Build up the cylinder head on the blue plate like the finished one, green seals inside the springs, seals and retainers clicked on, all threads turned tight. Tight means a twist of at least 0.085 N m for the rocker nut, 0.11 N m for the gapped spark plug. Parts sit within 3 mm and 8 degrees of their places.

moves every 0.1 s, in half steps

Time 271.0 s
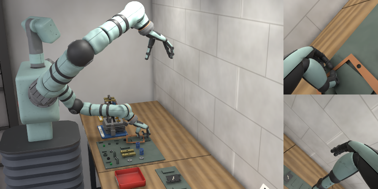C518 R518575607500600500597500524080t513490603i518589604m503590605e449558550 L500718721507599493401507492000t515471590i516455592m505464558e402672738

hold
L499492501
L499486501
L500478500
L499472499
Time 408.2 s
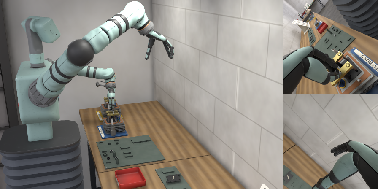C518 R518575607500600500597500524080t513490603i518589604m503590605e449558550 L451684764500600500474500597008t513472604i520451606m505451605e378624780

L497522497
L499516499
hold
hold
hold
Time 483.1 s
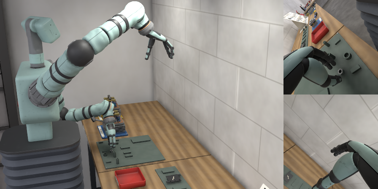C518 R518575607500600500597500524080t513490603i518589604m503590605e449558550 L456710684499600501461499592025t512480605i520442605m506442606e382681729

hold
hold
hold
hold
hold
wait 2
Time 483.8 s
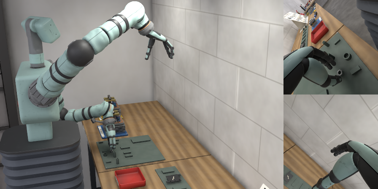C518 R518575607500600500597500524080t513490603i518589604m503590605e449558550 L456711684500600501461499592025t512480605i520442605m506442606e382681728

L497498503
hold
hold
hold
L499508499499498501500
L499520496497496500500
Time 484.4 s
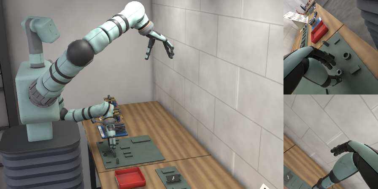C518 R518575607500600500597500524080t513490603i518589604m503590605e449558550 L456712684499600500460499592025t512480605i520442605m506442606e382681728

L497524497
L497522500
L497512500
hold
hold
Lt500496500i500503500m500503500
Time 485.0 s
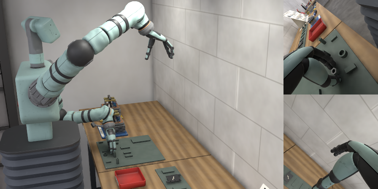C518 R518575607500600500597500524080t513490603i518589604m503590605e449558550 L456717683500600500459500591025t512480605i520442605m506442606e380682726

Lt500494500i500506500m500506500
hold
L499498501t500494500i500506500m500506500
Lt500495500i500506500m500506500
Lt500495500i500506500m500506500
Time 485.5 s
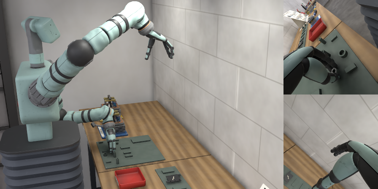C518 R518575607500600500597500524080t513490603i518589604m503590605e449558550 L456716684500600500459500591011t513474605i520450606m506450606e380682726

Lt500499500i500506500m500501500
Lt500495499i500502499m500502499
Lt501490497i499503498m499504498
Lt501486496i499504498m499506497
Li499504498
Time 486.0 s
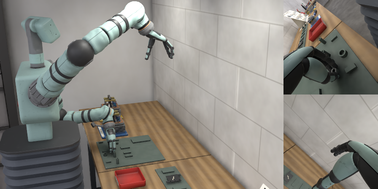C518 R518575607500600500597500524080t513490603i518589604m503590605e449558550 L456716684500600500459500591007t513471605i520452606m505451606e380682726

Li499506498m500507497
hold
hold
L497488500
L499478501500498500500
